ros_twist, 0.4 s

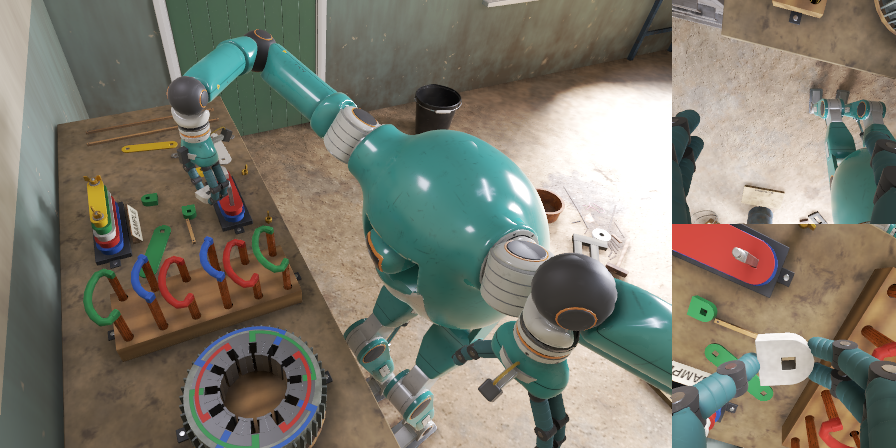R 394 -355 171, 1 0 -100, -28 96 0, 36, tips 0 -27 145, 12 26 147, -12 26 146. L 269 357 271, 0 0 -100, 0 -100 0, 126, tips 0 75 145, 12 -74 147, -12 -74 147. Base. Camera 611 446 846, -42 -58 -70, -83 56 3

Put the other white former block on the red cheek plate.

right_twist: {linear: {x: -0.097, y: -0.113, z: -0.025}, angular: {x: 0.00, y: 0.00, z: -0.95}}
right_gripper: {position: 0.021}
right_thumb: {thumb_x: 0.000, thumb_y: 0.000, thumb_z: 0.000}
right_index: {index_x: 0.000, index_y: 0.000, index_z: 0.000}
right_middle: {middle_x: 0.000, middle_y: 0.000, middle_z: 0.000}
left_twist: {linear: {x: 0.000, y: 0.000, z: 0.000}, angular: {x: 0.00, y: 0.00, z: 0.00}}
left_gripper: {position: 0.126}
left_thumb: {thumb_x: 0.000, thumb_y: 0.000, thumb_z: 0.000}
left_index: {index_x: 0.000, index_y: 0.000, index_z: 0.000}
left_middle: {middle_x: 0.000, middle_y: 0.000, middle_z: 0.000}
cmd_vel: {linear: {x: 0.000, y: 0.000}, angular: {z: 0.000}}
